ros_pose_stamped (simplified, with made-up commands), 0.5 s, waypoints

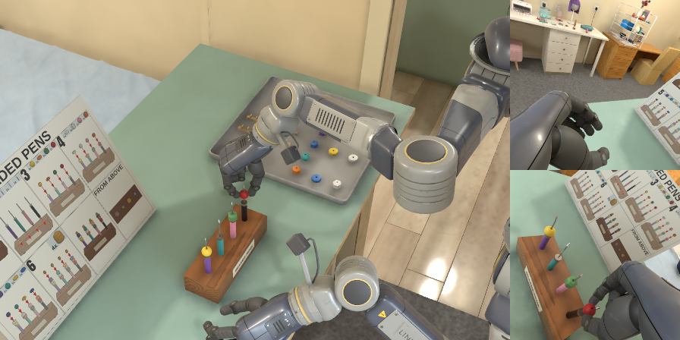R 530 -126 131, -5 -4 -100, 97 25 -6, 6, tips 16 31 124, 16 60 126, 7 44 67, -10 41 60, -22 40 54. L 526 192 160, 73 -37 -57, -45 -89 0, 25, tips 15 -27 124, 21 -66 125, 4 -67 125, -12 -67 122, -27 -69 109. Base. Camera 393 808 1111, 9 -71 -70, -99 -12 0
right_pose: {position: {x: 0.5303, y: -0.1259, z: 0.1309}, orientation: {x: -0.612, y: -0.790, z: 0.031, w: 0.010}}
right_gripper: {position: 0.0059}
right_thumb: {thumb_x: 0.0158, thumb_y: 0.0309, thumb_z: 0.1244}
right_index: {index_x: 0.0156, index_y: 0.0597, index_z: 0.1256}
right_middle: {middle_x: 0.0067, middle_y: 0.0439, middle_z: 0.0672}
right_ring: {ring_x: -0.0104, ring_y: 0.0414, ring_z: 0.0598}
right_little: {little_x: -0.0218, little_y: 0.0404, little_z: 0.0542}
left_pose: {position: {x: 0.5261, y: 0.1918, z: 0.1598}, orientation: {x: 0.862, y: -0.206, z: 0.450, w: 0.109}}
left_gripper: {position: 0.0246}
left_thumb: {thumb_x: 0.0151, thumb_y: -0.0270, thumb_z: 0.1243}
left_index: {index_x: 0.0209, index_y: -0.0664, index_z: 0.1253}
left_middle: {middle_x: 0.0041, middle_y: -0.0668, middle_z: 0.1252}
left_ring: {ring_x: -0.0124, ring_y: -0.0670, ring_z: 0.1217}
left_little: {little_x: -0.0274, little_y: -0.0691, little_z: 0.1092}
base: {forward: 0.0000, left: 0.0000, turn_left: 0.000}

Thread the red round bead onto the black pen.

right_pose: {position: {x: 0.5306, y: -0.1261, z: 0.1158}, orientation: {x: -0.612, y: -0.790, z: 0.031, w: 0.009}}
right_gripper: {position: 0.0073}
right_thumb: {thumb_x: 0.0156, thumb_y: 0.0291, thumb_z: 0.1244}
right_index: {index_x: 0.0155, index_y: 0.0613, index_z: 0.1256}
right_middle: {middle_x: 0.0066, middle_y: 0.0438, middle_z: 0.0674}
right_ring: {ring_x: -0.0106, ring_y: 0.0415, ring_z: 0.0596}
right_little: {little_x: -0.0214, little_y: 0.0404, little_z: 0.0542}
left_pose: {position: {x: 0.5262, y: 0.1919, z: 0.1596}, orientation: {x: 0.862, y: -0.206, z: 0.450, w: 0.108}}
left_gripper: {position: 0.0250}
left_thumb: {thumb_x: 0.0151, thumb_y: -0.0268, thumb_z: 0.1243}
left_index: {index_x: 0.0209, index_y: -0.0670, index_z: 0.1255}
left_middle: {middle_x: 0.0041, middle_y: -0.0667, middle_z: 0.1248}
left_ring: {ring_x: -0.0124, ring_y: -0.0671, ring_z: 0.1217}
left_little: {little_x: -0.0273, little_y: -0.0691, little_z: 0.1092}
base: {forward: -0.0001, left: -0.0001, turn_left: 0.000}
